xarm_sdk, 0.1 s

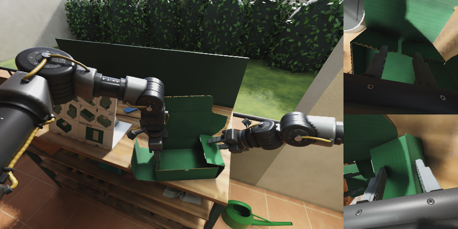R 559 -160 954, 36 63 -69, 9 -76 -65, 52. L 511 81 944, 1 0 -100, 99 11 1, 44. Base. Head 3 39. Camera 133 4 1455, 78 4 -63, 5 -100 0
right.set_servo_cartesian([558.9, -159.8, 953.9, -136.9, -19.0, -10.6])
right.set_gripper_position(400)
left.set_servo_cartesian([511.4, 81.3, 944.4, 179.6, 0.2, 96.1])
left.set_gripper_position(343)
base.move(0.0, 0.0, 0.0)
head.move(2.8, 39.0)

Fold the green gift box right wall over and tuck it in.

right.set_servo_cartesian([560.1, -157.4, 954.1, -137.2, -19.1, -10.6])
right.set_gripper_position(399)
left.set_servo_cartesian([511.1, 82.3, 933.5, 179.8, 0.0, 96.0])
left.set_gripper_position(353)
